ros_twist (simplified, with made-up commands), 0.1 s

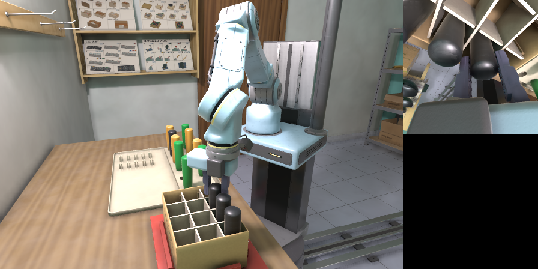R 625 236 124, 0 0 -100, 26 -97 0, 30. Camera 996 536 427, -68 -66 -33, -69 72 -2

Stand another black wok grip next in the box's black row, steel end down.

twist: {linear: {x: -0.002, y: 0.004, z: -0.003}, angular: {x: 0.00, y: 0.05, z: 0.00}}
gripper: {position: 0.024}
